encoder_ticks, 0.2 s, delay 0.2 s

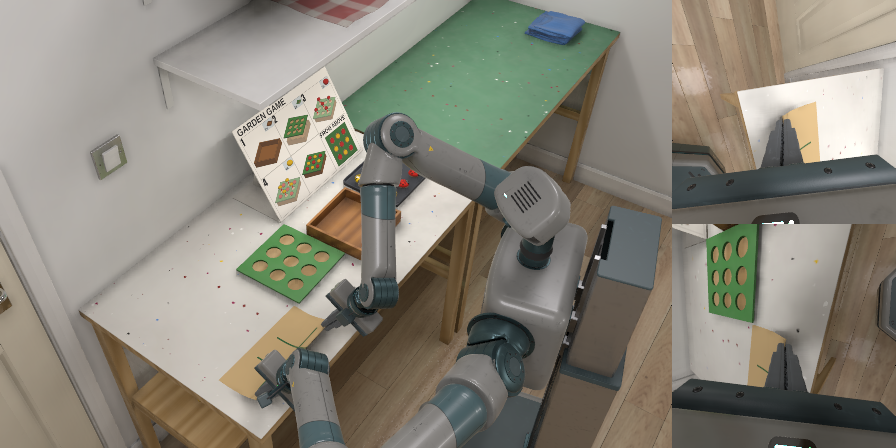R joints 126 -14 -114 116 -93 72 50, 479 115 40, 54 -13 -83, -81 19 -55, 2. L joints -41 109 36 136 67 -54 -34, 538 351 39, 53 -13 -84, 81 -19 55, 2. Torso joints 503. Base. Camera 26 1073 1390, 29 -66 -69, -92 -39 -2
3483,1891,751,3362,988,2868,2616,2,1577,3287,2463,3595,2812,1438,1664,2,503,0,0,2048

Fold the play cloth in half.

3462,1859,755,3383,960,2895,2678,5,1572,3237,2444,3636,2746,1428,1681,5,504,0,0,2048
